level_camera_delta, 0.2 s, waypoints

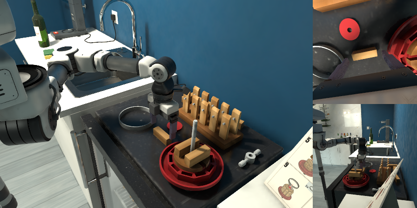R 20 514 651, 1 100 0, 60 0 -80, 98. Base. Camera 568, 0 54 84, 100 0 0

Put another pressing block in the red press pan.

R500516500 B500500500
